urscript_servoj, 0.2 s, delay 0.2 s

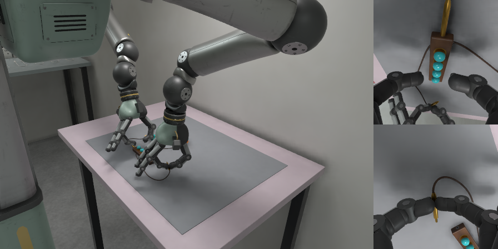R joints 71 34 -116 124 -66 -26 24, 261 -143 32, -14 1 -99, -88 46 13, 0, tips 0 -10 129, 23 86 141, 0 6 131, -23 86 141. L joints 70 33 -121 123 -34 -26 -19, 266 16 42, -8 -42 -90, 100 -2 -8, 27, tips 0 24 129, 23 -100 132, 0 -21 131, -23 -103 129. Torso joints 890. Base. Camera -137 -668 487, 60 67 -43, 75 -66 2
servoj([1.2357, 0.5954, -2.0318, 2.1603, -1.1535, -0.4482, 0.4159]) # right
rq_move(255) # right
set_thumb([0.000, -0.010, 0.129]) # right
set_index([0.023, 0.086, 0.141]) # right
set_middle([0.000, 0.006, 0.131]) # right
set_ring([-0.023, 0.086, 0.141]) # right
servoj([1.2298, 0.5782, -2.1149, 2.1534, -0.5979, -0.4620, -0.3300]) # left
rq_move(200) # left
set_thumb([0.000, 0.024, 0.129]) # left
set_index([0.023, -0.100, 0.132]) # left
set_middle([0.000, -0.021, 0.131]) # left
set_ring([-0.023, -0.103, 0.129]) # left
set_torso([0.890])
set_base([0.000, 0.000, 0.0000])

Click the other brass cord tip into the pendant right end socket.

servoj([1.2460, 0.4819, -2.0606, 2.0652, -1.1114, -0.3829, -0.0176]) # right
set_thumb([0.000, 0.009, 0.113]) # right
set_index([0.023, 0.084, 0.142]) # right
set_middle([0.000, -0.022, 0.106]) # right
set_ring([-0.023, 0.084, 0.141]) # right
servoj([1.2282, 0.5802, -2.1158, 2.1538, -0.5952, -0.4622, -0.3325]) # left
set_index([0.023, -0.103, 0.129]) # left
set_ring([-0.023, -0.102, 0.129]) # left
set_base([0.000, 0.000, 0.0003])
